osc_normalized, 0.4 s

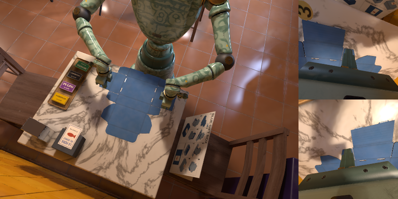R 537 -186 815, 16 0 -99, -99 0 -16, 0. L 536 185 816, 14 0 -99, 99 2 14, 0. Base. Camera 979 149 1857, -40 -5 -92, -32 94 8

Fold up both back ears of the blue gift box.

[0.050, 0.000, -0.192, 0.001, 0.109, 0.006, 1.00, 0.056, -0.001, -0.193, -0.006, 0.098, 0.000, 0.99, 0.000, 0.000, 0.000]
